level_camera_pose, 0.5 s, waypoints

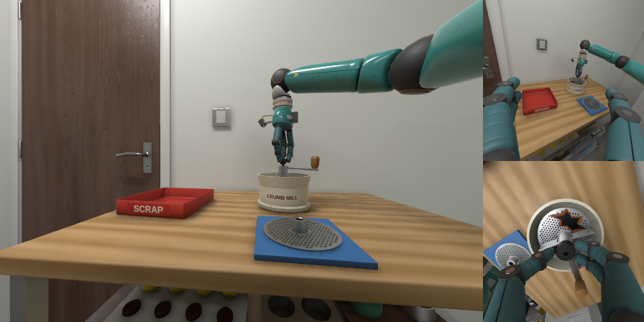R 127 -11 499, 0 100 0, 56 0 83, 30, tips 0 -23 145, 12 25 147, -12 24 147. L -308 -177 145, 59 7 81, 81 -8 -58, 126, tips 0 75 145, 12 -74 147, -12 -74 147. Base. Head -25 0. Camera 141, 0 0 100, 100 0 0
R532497375500600500556500583030t500500500i500500500m500500500 L423456286559507581581492442126t500500500i500500500m500500500 B500500500 E500500

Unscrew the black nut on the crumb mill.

R532498375501600500561500580027t500503501i500495500m500496500
